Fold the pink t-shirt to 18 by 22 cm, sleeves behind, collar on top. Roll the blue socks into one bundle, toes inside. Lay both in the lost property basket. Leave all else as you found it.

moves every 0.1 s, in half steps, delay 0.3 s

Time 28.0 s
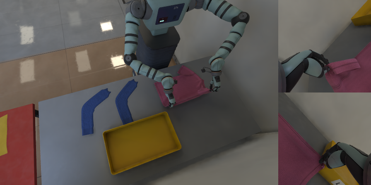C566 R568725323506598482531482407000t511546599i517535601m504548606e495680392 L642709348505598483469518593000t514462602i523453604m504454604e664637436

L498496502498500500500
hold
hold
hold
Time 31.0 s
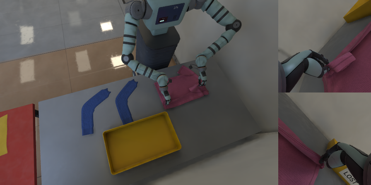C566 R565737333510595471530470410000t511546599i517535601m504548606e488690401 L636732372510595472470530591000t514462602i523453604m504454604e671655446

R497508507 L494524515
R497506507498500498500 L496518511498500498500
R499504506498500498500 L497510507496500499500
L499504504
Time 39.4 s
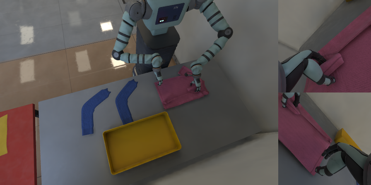C566 R551735378500600500532500405036t513515604i518564606m503564606e469695414 L628745370500600499449501586055t512492605i517425605m504425605e659661437

R501504504 L497500509t500506500i500494499m500493500
L499498506
L499488508i500498500
L500478510i500501500m500499500
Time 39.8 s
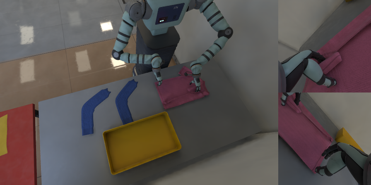C566 R551737378500600500532500405036t513515604i518564606m503564606e469696415 L628745371501600499450501586067t512498605i517418605m504418605e660661438

L500464510t500496500i500505501m500501500
L498450512t501490501i500509502m500504501
L498440512t500501500i500503500m500505500e516458502
L498442512
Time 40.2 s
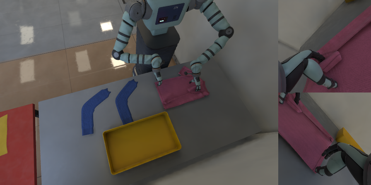C566 R551738378500600500532500405036t513515604i518564606m503564606e469696415 L628742373500600500449501586073t512501605i517416605m504414605e662659438

L499462508
hold
L500496502
hold
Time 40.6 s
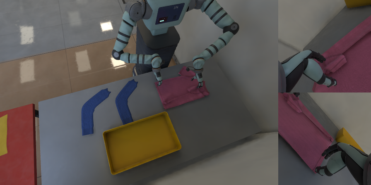C566 R551738379500600500532500405036t513515604i518564606m503564606e469696415 L627731375500600499449501586067t512500605i517421605m504419605e665651439

L499498508t500498500i500502500m500503500
R500498502 L492498538t500496500i500505500m500502500
R502498502 L487498571t500499500i500504500m500502500
L485500583t500497500i500504500m500502500
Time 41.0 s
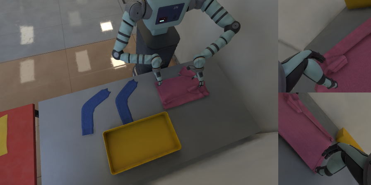C566 R551738379500600500532500405036t513515604i518564606m503564606e469696415 L628730375500600500449500586069t512501605i517420605m504419605e666651440

R503496504500498500500 L484502581t501489500i500508501m500505500e517504522
L485502575t500496500i500502500e513504518
R502498500t500499500 L487504571t500493500i500507500e513510518
R502498500 L486506567t500501500i501500500e511514517
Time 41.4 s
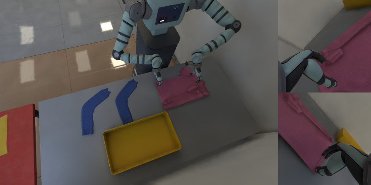C566 R551738379500600500532500405036t513515604i518564606m503564606e470696415 L625731390500600499450501586062t512498605i517425605m504422605e670652445

L487506561t500497500i500503500m500502500
R502496502500498500500 L488506556t501487499i500508500m500505500
Ri500501500 L490508552t500497500i500503500
L491508544m500505500
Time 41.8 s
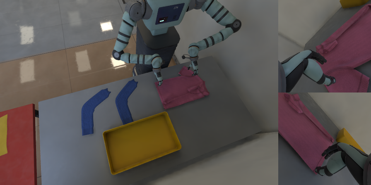C566 R552738379500600500533500405037t513515604i518564606m503564606e470696414 L622732404500600499450501586051t513492605i518430605m504426605e673655449

R500498502e501494494 L492510538t500497500i500504500
R500498502498498500500 L493510531t500490498i500508499m500503499
Rm500501500 L494510527t500497500i500503500m500504500
L495510519i500501500m499500500
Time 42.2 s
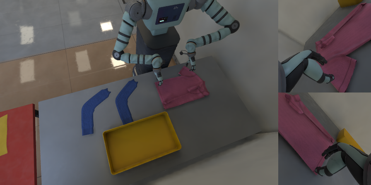C566 R552738379500600500533500406037t513515604i518564606m503564606e470695414 L620734415500600499449501586042t513487605i518434605m504431605e673660452

R500498502 L496512513i500498501m500504501
R500506502 L499516506i500499500e500520512
R500514502500498500500 L501522504i500499500m500503500e498524516
R500524502 L500526502e496522511
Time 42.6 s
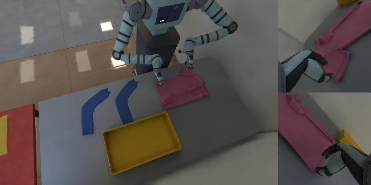C566 R552738379500600499534499406038t513515604i518564606m503565606e470695414 L619737420500600500450501586034t513483605i518438605m504434605e673663454

R498528502500500500500 L498528502e494518503
R498526502 L498524502
R498518500 L500516500
R500508500
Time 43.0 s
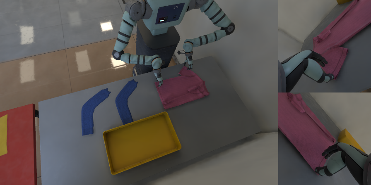C566 R552742379500600500535500406038t513515604i518564606m503565606e470696414 L619743420500600500449501586034t513484605i518437605m504437605e672668456

L498502502
hold
Ri499500500
hold
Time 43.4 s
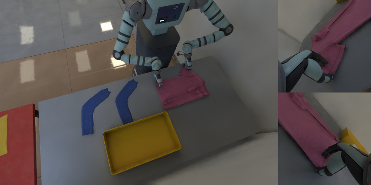C566 R552745379500600499535499406037t513515604i518564606m503564605e470696415 L619745420500600499450501586033t513484605i518438605m503438605e672669456

R498502502 L500502502
Ri500499500 Lt500499500i500501500m500502501
R500502498t500505499i500496499m500498499 L502502500t501495499i500503500m500501500
R501502496t501511498i500492498m500496499 L503502495t501488498i500507499m500503500
R501502494t501520495i500487497m500494498 L503502495t502480494i500513497m500506498
R501500496t502527491i500482495m500491498 L503502495t502474491i500517495m500509498
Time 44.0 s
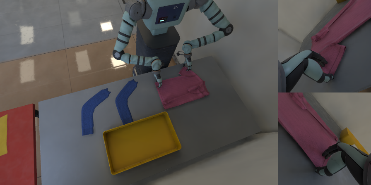C566 R552746378500600499535499406036t513515604i517563605m503564605e471696415 L619745420500600499450501586032t512483605i518438605m503438605e672669456

R499500496t502524491i500483495m500491498 Lt502479492i499515496m500508498
R499498496i499487497m500492499 L502498498t501488496
R502496498t501510497i499490498m500494500 L502498498t501492498m500504500
R502498498t501508497 L502498498t501493498i500508498
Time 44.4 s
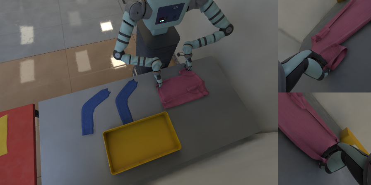C566 R553746377500600500535500406003t514537599i518549602m503555602e471696414 L619746419500600500450501586001t514463599i518450603m503447603e672669456

R501498496t501508498m500496500 L504498497t501494498
Rt501507498i500492497 L504500497m500503500
R501500496t501505499i500492498 L502500498t500494498i500508498
Rt501507498i500491497 L502500498t501491497i500509497m500503499
